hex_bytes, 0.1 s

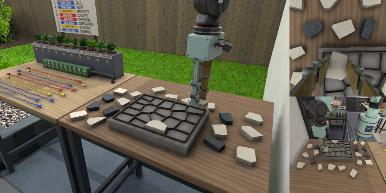R 204 352 695, -1 100 0, -64 -1 -77, 47. Camera 472, -1 44 90, 100 2 0

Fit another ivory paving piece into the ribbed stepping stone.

7DE7BA8437FB80A71DC9D
